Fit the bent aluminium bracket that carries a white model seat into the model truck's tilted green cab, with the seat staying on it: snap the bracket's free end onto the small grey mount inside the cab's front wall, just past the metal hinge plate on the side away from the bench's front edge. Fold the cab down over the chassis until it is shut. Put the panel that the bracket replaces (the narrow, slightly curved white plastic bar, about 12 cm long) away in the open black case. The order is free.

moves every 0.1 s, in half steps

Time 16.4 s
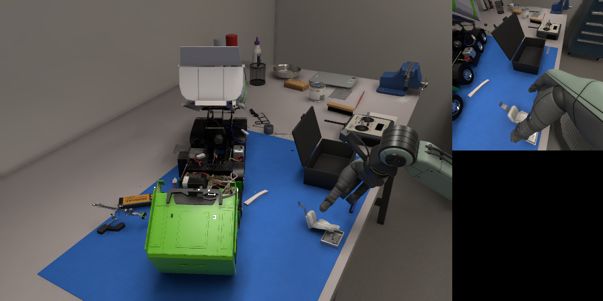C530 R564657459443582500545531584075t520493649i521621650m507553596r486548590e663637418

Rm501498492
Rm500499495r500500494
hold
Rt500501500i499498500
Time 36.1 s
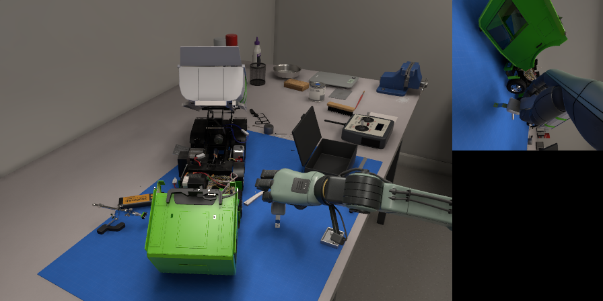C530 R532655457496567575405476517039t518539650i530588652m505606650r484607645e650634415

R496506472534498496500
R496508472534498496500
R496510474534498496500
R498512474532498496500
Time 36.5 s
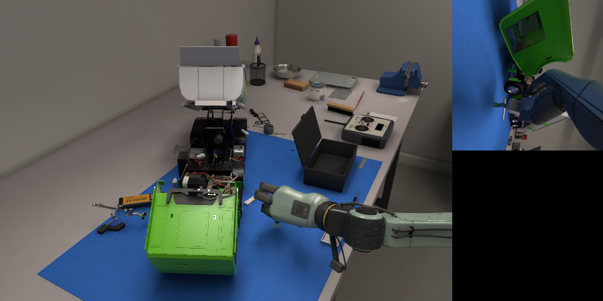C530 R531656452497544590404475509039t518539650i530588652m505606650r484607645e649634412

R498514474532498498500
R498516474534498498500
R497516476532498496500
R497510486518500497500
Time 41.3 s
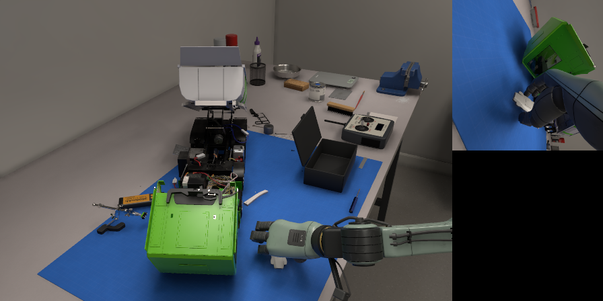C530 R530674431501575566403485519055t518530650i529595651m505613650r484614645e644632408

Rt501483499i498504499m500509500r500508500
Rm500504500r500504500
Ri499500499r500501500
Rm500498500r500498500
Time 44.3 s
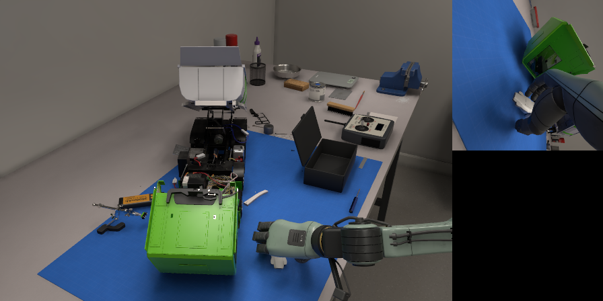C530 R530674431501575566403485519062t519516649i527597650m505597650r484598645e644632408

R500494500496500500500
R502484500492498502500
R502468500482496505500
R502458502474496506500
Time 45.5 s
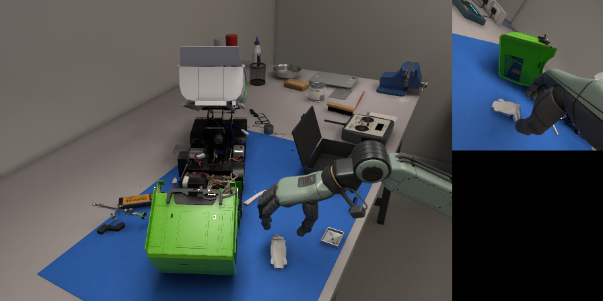C530 R531659437482597513404480517062t519516649i527597650m505597650r484598645e653635419

R502494508490498503500
hold
R500500498500500500500
hold
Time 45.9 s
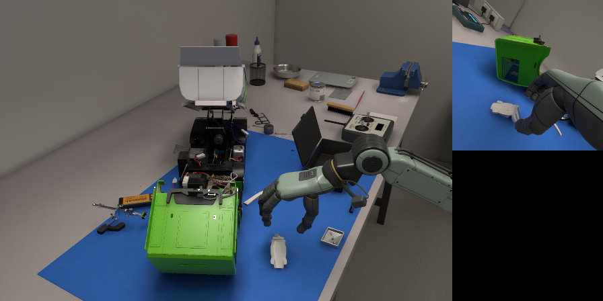C530 R532658438480598508404479517062t519516649i527597650m505597650r484598645e653635420

hold
Rt500499500i500501501m500499500
Rt500493501i498508502m500488497r500492498
Rt500483501i495518501m501465476r500469485
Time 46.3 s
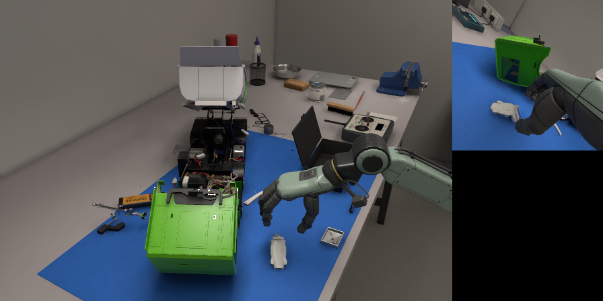C530 R532658438480598508404479517064t519514649i527600651m505594649r484596645e654635420

Rt500476499i493523498m502459453r501455462
Rt501479498i495519497m502473453r502462444
Rm501489469r502481456
Rt500495499i499504499m501499486
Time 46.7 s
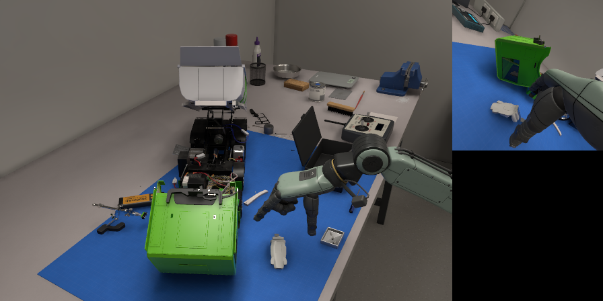C530 R532658438480598508404479517082t520488648i520624649m507553598r486548590e654635420

Rm500499493r501499492
Rm500500496r500501494
R500502502496500502500t500504502i500492502
R502502506490498503500t500508501i500488501m500500499
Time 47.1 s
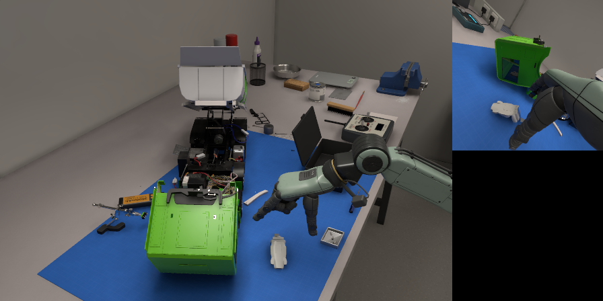C530 R532658438480598507404479518081t519487647i520623649m508553590r486548580e654635420

R503504512480496505500t500511501i500488501
R503506518471494508500t500511501i500492499
R503508522467494510500i500493499
R505508520465494510500t500505499i500492500
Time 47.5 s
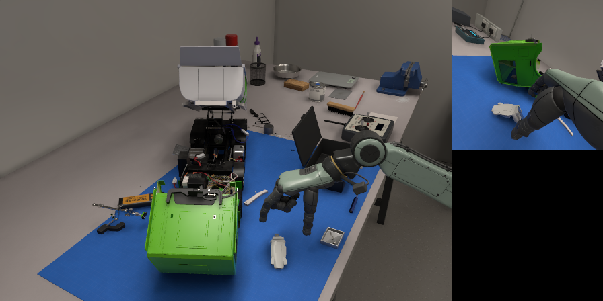C530 R532659441474596487404477518060t520502651i520608650m508553590r486548580e655636423

R505508518467494510500t500503498i500491500
R503510518467494508500t500506499i500490500
R501512514471494508500t500508500i500489500
R498514508480496507500t500510500i500495500
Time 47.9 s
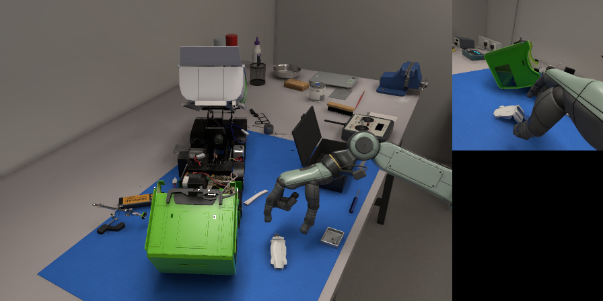C530 R532661443469588463405475519048t520507649i520596650m508553590r486548580e656635427

R496518500488498503500t500511500i500495500
R492522492t500511500
R491524487498500500500t500503500i500493500m500500499
R493522490t501516498i502480497m500500497r500500497
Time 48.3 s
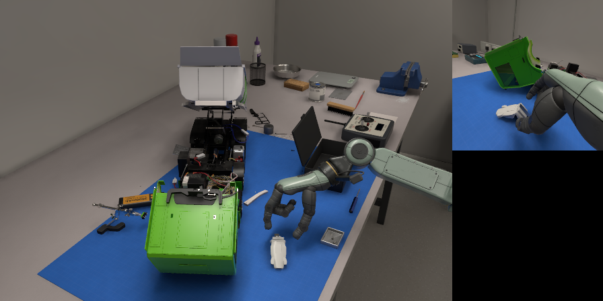C530 R531666442468585458405474520034t520519649i520591650m508553590r486548580e655635427

R494520492t500501500i499500500m501500500r501500500
R492516492t500503500i500501500m500500501r500500501
R493516490t499495501i498511501
R495516490
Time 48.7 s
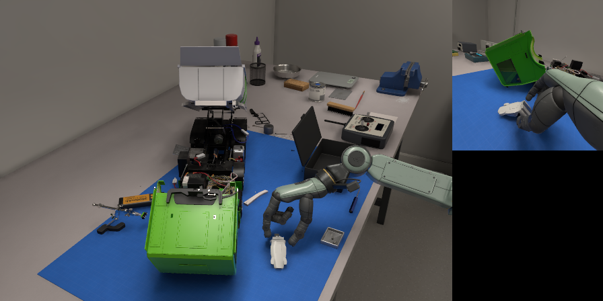C530 R529670440468585457405474520028t520523649i520587650m508553589r487548580e655635427

R496512494
R498506498i500501500
hold
hold
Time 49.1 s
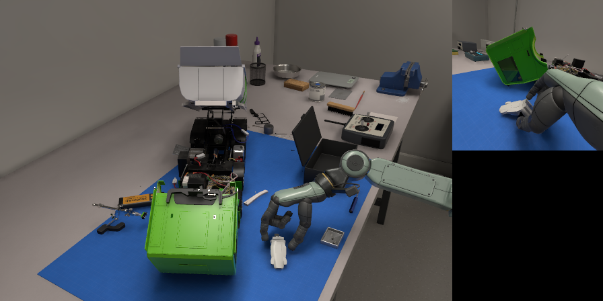C530 R529672439468585458405474520031t519521649i520591650m508553589r486548580e654635427

hold
Rt500505500i500497500
Rt500506500i500496500
Rt500506500i500496500
Rt500505500i500496500
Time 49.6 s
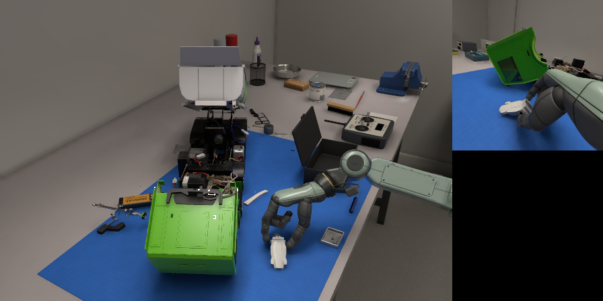C530 R529672439468585458405474520024t519527649i520587650m508552589r486548580e654635427

Rt500505500i500496500
Rt500505500i500496500
Rt500501500i500496500
Rt501508498i501492499m500500499r500500499
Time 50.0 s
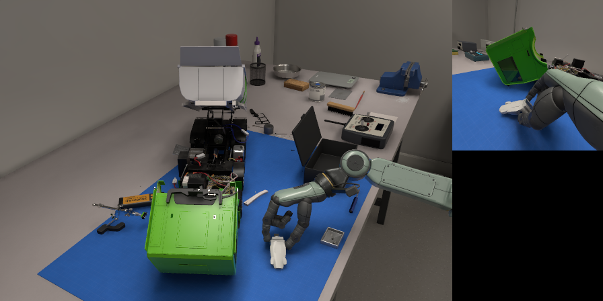C530 R529672439468585458405474520020t519530649i520585650m508552589r486548580e654635427

Rt502525492i503476493m500500497r500500497
Rt504540484i506462485m500500496r500500496
Rt505542482i508458482m500500496
Rt506540483i502458481m500500496r500500497
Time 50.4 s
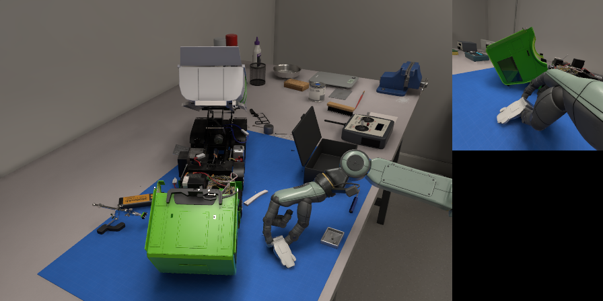C530 R529672439468585457405474520011t513537647i528582650m508553585r486548576e654635427

Rt511538484i495459481m500500496r500500497
Rt514539484i503459482m500500496r500500497
Rt514540483m500500496r500501497
Rm500500496r500501497
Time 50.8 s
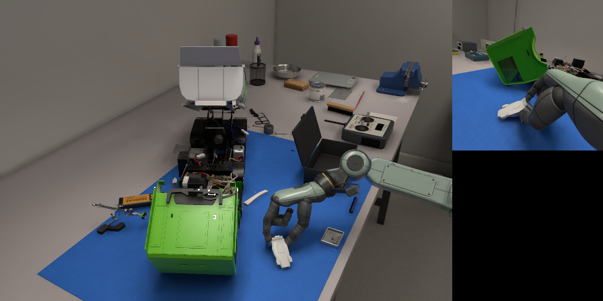C530 R529672439468585458405474520013t517535648i523582650m508553580r486549572e654635427

hold
Rt510539484m500501497r500501497
Rt505520494i501480494m500501500r500500499
Rt499500500i500500501m500500502r500500501
Ri500501500
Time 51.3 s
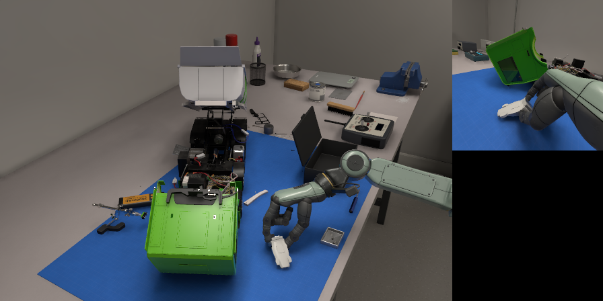C530 R529672439468585458405474520015t518534648i523583650m508553578r486550570e654635427

Rt499499500
Ri500500499
Rt501499500
Rt501495500i500505500m500500501r500499501
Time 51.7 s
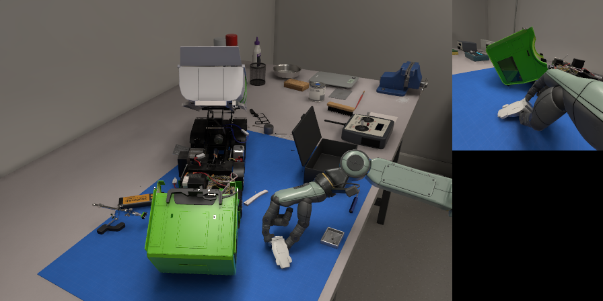C530 R529672439468585458405474520018t517532648i523585650m508553579r486550571e654635427

Rt502487500i498510500m500499505r500499505
Rt502487500i498511500m500500507r500499506
Rt501493500i497505500m500500507r500500506
Ri498500500m500500505r500500504
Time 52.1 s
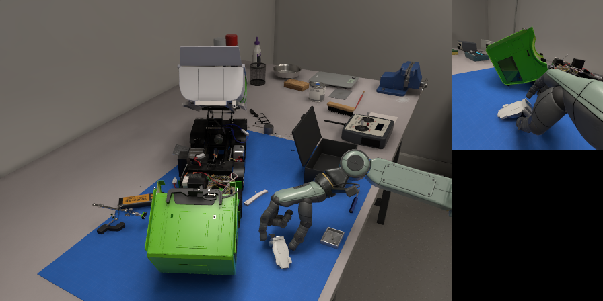C530 R529672439468585458405474520035t519520648i521595650m508552586r486548577e654635427

Ri499497500m500500503
Ri500497500m500500502
Rr500500501
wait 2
R500500500498496500500t501501500i500498500
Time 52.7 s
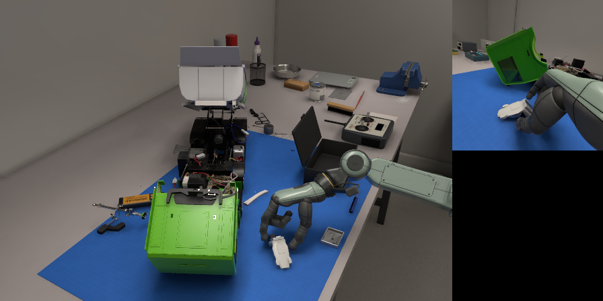C530 R529672439468585458405474520033t519520648i520592650m508552589r486548580e654635427

R498500500496492500500t500503500i500497500
R498502502494490498500t501513498i501487498m500500498r500500497
R498504504494486496500t500502500i500499500m500500501r501500500
R498504504492484496500m500500501r500500501
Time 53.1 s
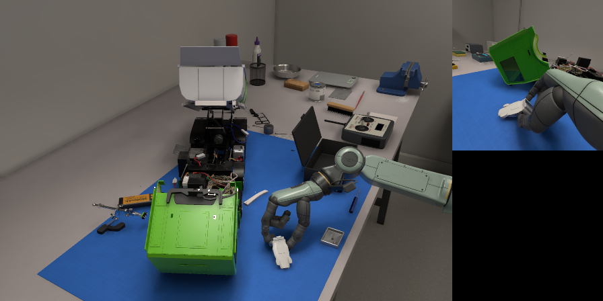C530 R529672439473583452404476513021t520528647i520584649m508552588r487549578e650634429

R498502502492486496500
R496502502492486496500
R496502502492484498500
R496500504492484498500
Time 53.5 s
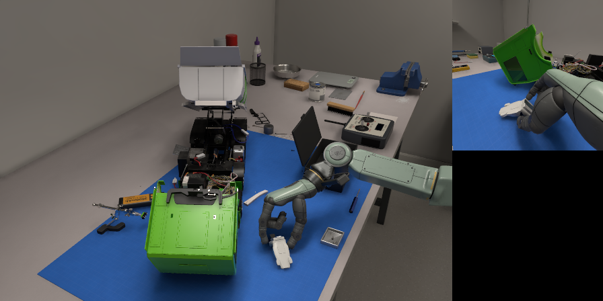C530 R528672439481581444402479503029t519523648i520589650m508552590r486549580e644631434

R498502504492486496500
R500500502496492498500
hold
R500500498500500500500
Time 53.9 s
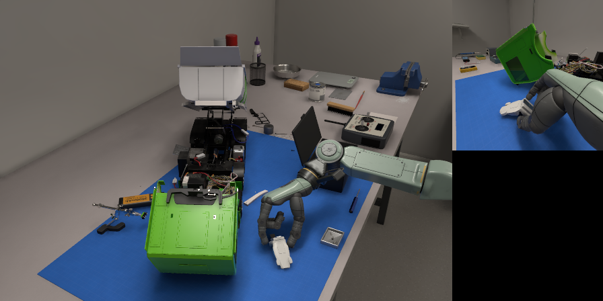C530 R528673440486579440402481497029t519523648i520589650m508552590r486549580e640629437

hold
R500500500
hold
R502500500
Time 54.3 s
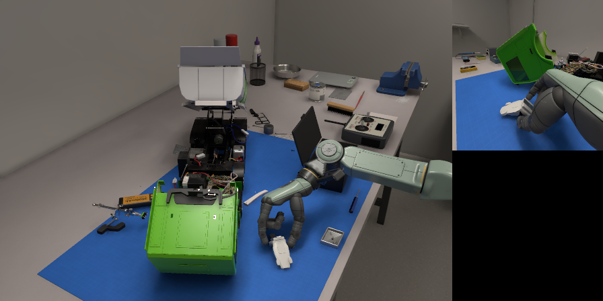C530 R528673440486579440402481497029t519523648i520589650m508552590r486549580e640628437

R502500498
R502502498
hold
hold
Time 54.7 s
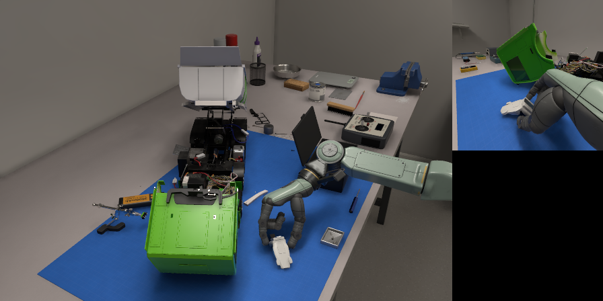C530 R529673439486579440402481497029t519523648i520589650m508552590r486549580e640629437

hold
Rt500503500i500497500
Rt500504500i500496500
Rt500504500i500496500
Rt500504500i500496500
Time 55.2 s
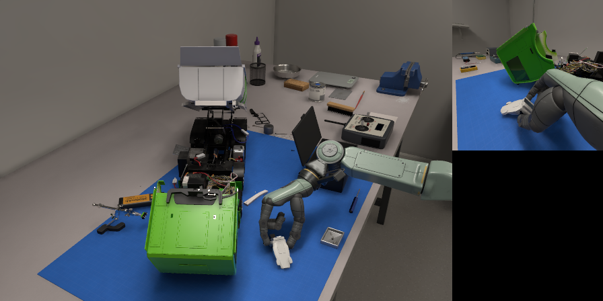C530 R529673439486579440402481497023t520527648i520586650m508552590r486549580e640629437

Ri500496500
Rt500503500i500496500
Rt500503500i500495500
Rt500499500i500499500
Rt501511498i502488497m500500498r500500498
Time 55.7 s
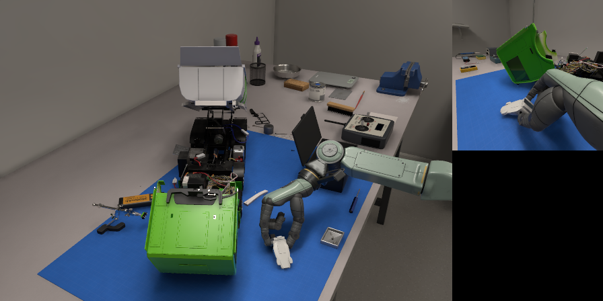C530 R528673439486579440402481497020t520529649i520583650m508552590r486549580e640629437

Rt502523494i504476493m500499496r500500496
Rt503532490i505469489
Rm500500496r500500496
Rt503532489i504470489m500500496r500500497
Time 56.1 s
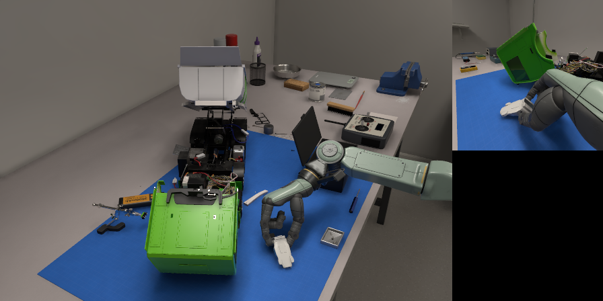C530 R529673439486579440402481497015t519532648i522580650m508551586r486549576e640629437

Rt504531490m500500496r500500497
Ri504469489m500500496r500501497
hold
Rm500500496r500501497
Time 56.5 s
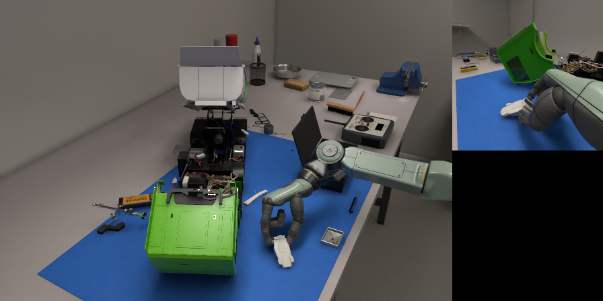C530 R529673439486579440402481497015t519532648i520580650m508552581r486549572e640629437

hold
R500496500m500501497r500501497
R500490500498502500500
R500484500
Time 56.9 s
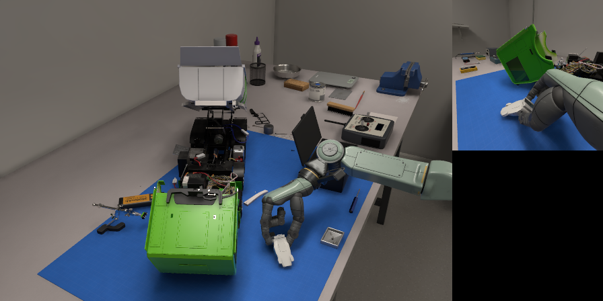C530 R528672439486579440402481498016t519532648i520580650m508553577r486551569e641629437

R502478500496504500500m500502499r500501498
R502474500496504500500
R502474500496504500500
R500480500496504500500
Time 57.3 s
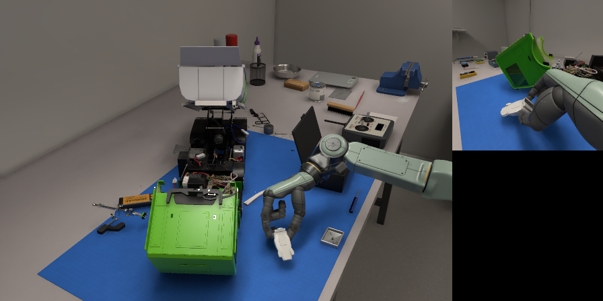C530 R529666439484577438402481501016t519532648i520580650m508554576r486551567e642629436

R500490500
hold
hold
R493484510498502500500
